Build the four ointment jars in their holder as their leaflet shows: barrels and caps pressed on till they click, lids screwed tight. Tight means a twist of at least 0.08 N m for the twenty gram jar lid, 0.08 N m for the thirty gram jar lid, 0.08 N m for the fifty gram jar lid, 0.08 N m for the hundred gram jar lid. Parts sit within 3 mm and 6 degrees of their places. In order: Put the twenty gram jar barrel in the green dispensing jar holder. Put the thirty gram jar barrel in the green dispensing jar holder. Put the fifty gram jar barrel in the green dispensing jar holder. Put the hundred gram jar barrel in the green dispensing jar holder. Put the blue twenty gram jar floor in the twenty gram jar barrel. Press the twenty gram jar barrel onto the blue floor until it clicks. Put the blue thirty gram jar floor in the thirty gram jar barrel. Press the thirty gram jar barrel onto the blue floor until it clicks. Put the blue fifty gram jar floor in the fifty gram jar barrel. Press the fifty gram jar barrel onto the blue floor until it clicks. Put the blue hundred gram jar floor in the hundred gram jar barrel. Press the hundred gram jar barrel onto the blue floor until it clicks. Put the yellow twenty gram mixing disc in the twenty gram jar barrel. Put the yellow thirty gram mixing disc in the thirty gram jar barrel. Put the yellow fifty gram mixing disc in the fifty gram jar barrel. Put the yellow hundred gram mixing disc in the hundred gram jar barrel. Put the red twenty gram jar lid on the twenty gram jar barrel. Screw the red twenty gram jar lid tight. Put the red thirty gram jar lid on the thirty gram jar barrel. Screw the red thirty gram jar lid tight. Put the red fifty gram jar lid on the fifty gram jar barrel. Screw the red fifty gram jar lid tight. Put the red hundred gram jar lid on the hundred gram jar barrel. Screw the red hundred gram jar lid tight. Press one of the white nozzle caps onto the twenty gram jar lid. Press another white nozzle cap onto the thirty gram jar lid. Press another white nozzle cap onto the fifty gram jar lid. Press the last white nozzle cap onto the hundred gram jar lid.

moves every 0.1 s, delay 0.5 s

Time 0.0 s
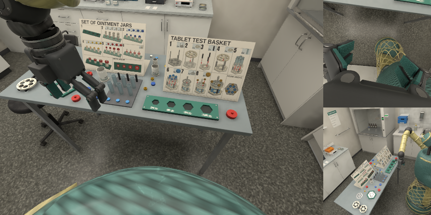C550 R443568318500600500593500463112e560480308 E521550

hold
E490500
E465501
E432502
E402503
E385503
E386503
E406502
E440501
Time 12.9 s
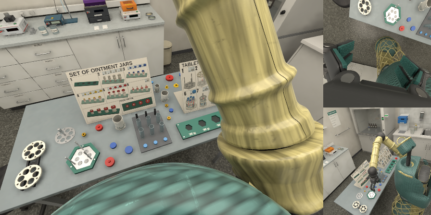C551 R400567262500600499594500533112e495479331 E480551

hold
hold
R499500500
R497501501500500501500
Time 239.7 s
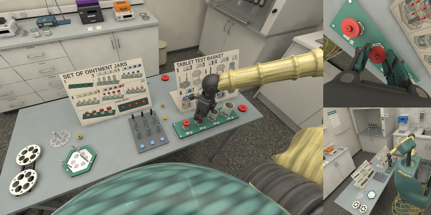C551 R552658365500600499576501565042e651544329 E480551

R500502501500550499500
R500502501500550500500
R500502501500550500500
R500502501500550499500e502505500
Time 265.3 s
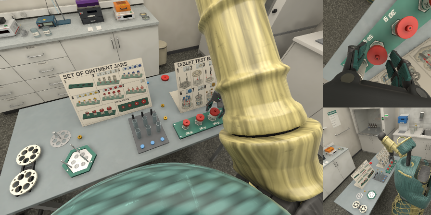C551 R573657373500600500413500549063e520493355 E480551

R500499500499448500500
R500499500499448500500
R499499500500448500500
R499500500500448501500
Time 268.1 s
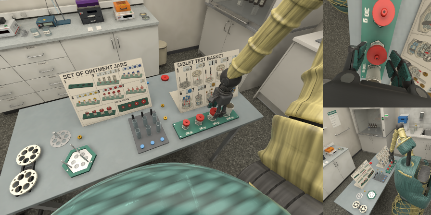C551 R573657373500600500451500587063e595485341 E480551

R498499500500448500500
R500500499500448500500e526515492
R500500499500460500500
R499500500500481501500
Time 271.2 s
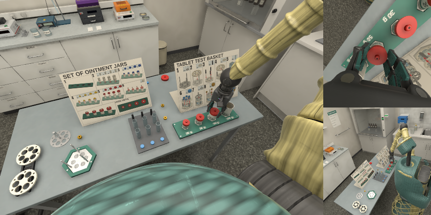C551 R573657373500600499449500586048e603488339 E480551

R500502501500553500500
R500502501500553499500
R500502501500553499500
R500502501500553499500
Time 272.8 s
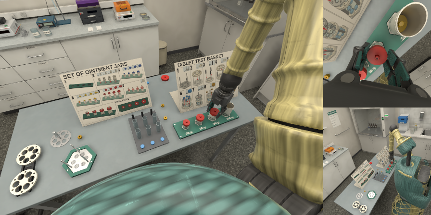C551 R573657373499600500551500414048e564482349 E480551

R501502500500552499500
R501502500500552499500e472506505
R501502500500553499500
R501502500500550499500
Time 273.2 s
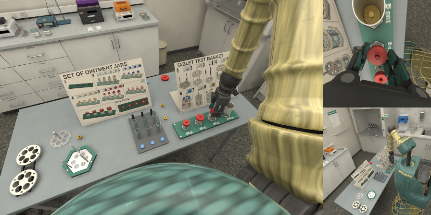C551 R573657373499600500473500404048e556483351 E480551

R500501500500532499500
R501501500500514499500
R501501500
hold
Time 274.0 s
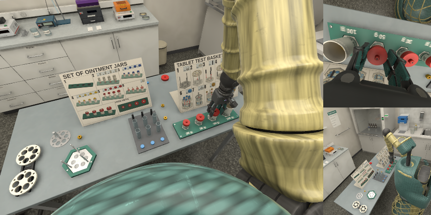C551 R573657373500600500403500477049e536487354 E480551

hold
hold
hold
R500496500
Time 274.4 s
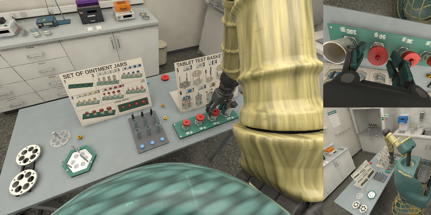C551 R573658373500600500402500478067e536487354 E480551

R499492500
R497484501500498500500
R496476504500496500500
R493468510500494500500
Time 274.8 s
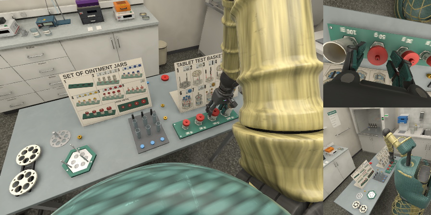C551 R573657373500600500402500478067e536487354 E480551

R489462515500492500500
R484458521500489500500
R482458525500487499500
R480459529500486500500
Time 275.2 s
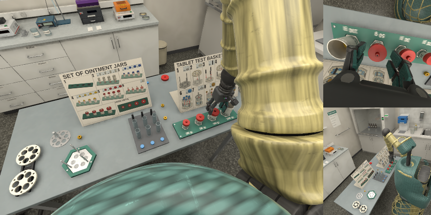C551 R572649375500600500403500474067e529483349 E480551

R479461531500485500503
R478463533500484500500
R476464534500484500500
R475465535500484500500
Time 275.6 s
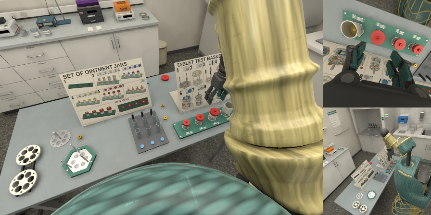C551 R566633383500600500408500460067e512478338 E480551

R475467536500484500500
R475470538500483501500
R474474539500483501503
R473479541500483500500
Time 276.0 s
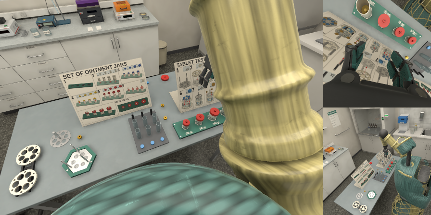C551 R556616398500600500420500440070e502475330 E480551

R471485543500483500504
R470493543500483500500
R471502543500483501500
R471512541501483501500
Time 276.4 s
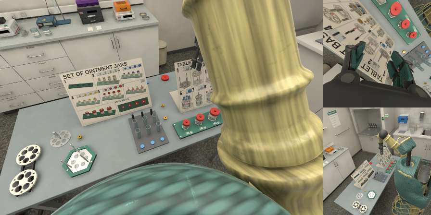C551 R545602414500600500438500421070e499474328 E480551

R472521539501483501500
R473530534501483500500e500528528
R475537530501483500500e499530527
R477543525501483501500e501531527
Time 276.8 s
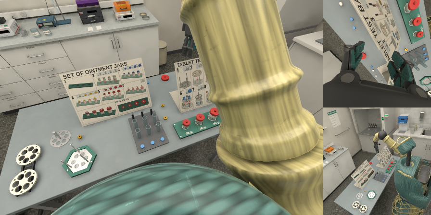C551 R531599436500600499464499407074e500480335 E480551

R480546522501484501500e503531526
R482548519501485500500
R482550517501485500500
R483551515501485501500
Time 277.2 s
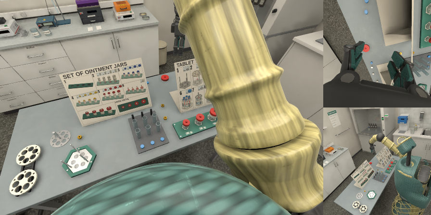C551 R520611449501600499486499401074e501492347 E480551

R484551514501486501500
R488549512501488500500
R490546508501489500500
R493538505501492501500
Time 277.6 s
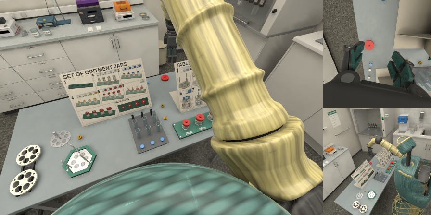C551 R511634459501600499514499401074e501508358 E480551

R496530503501495501500
R499519501501497500500
R500510500
R499503499
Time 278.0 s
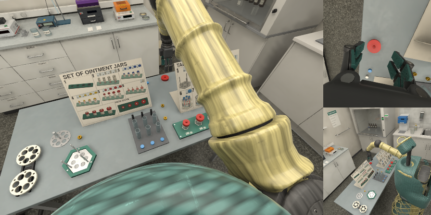C551 R506653464501600499530499405074e502524367 E480551

hold
hold
hold
R500500500
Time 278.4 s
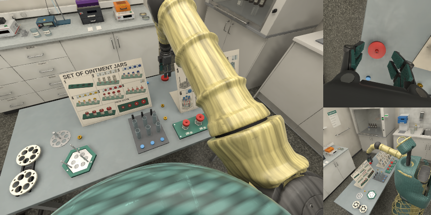C551 R505662465500600500535500406074e503530370 E480551

hold
hold
R501500500
hold
hold
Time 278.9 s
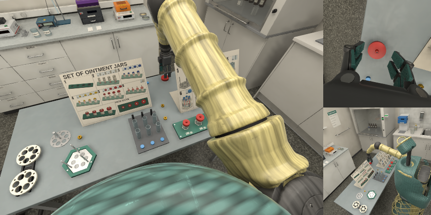C551 R505662465500600500535500406074e503530370 E480551

hold
R499504499
R499510499
R499516499
R499518500
R499515500
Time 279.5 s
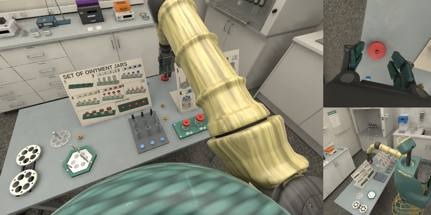C551 R505662465500600500535500406074e503530370 E480551

R500511500
hold
R500501499
R499500499500500500460
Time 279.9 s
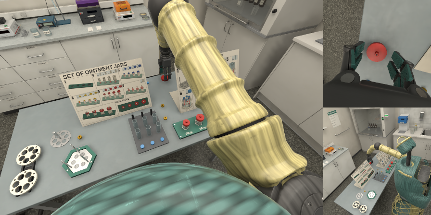C551 R505669464500600500535500406074e503535371 E480551

R499500499500500500460
R500499500500500500460
R500499500500500500490
R500500500500500500490
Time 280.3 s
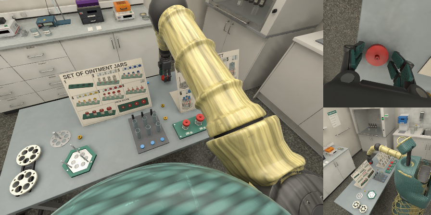C551 R505672465500600500535500406074e503537372 E480551

R500500499500500500490
hold
hold
hold
hold
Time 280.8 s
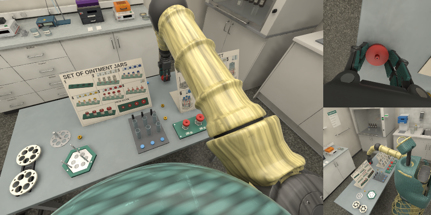C551 R505672465500600500535500406056e503537372 E480551

R500496500500499500500
R500492500500498500500
R502483498500496500500
R505473496500492500500
R508461494500487500500
R512454491499483500500
R516449489499478500500
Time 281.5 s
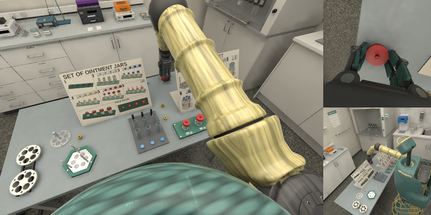C551 R505671464500600500536500407056e503536372 E480551

R519448487499475500500e519455484
R521450486499475500500e521457483
R521452486499475500500e525459483
R521453485499474499500e528460482
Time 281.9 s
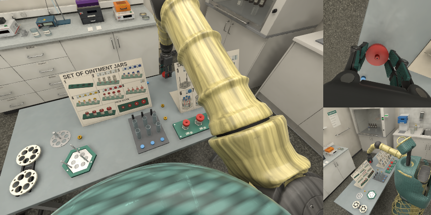C551 R508655462500600500553500415056e507521368 E480551

R522456484499474499500e530462481
R523458484499474500500e531465480
R522459483499474500500
R523462482499474500500
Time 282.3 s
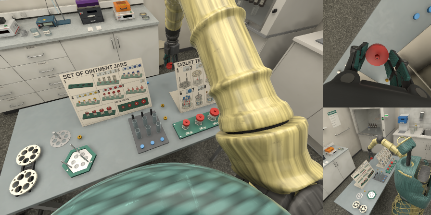C551 R517633456500600501581501441056e517501360 E480551

R525465480499474500500
R527470476499474500500
R528475473500474500500
R529483470500474500500
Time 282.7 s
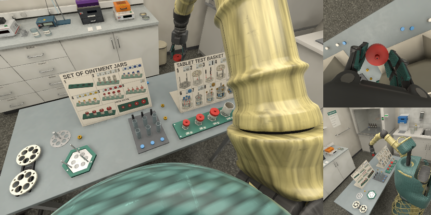C551 R526616450500600500596500472056e531485351 E480551

R529490468499474499500
R529499467499475499500
R530506467499475500500
R529512466499474500500
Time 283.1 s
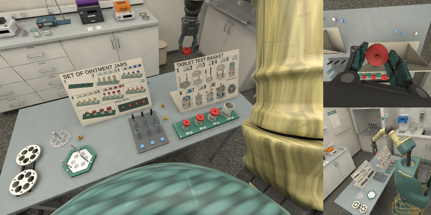C551 R537602440500600500599500512056e547473341 E480551

R528516466500474500500
R527519467500474500500
R527522467499475500500
R527525467499475499500
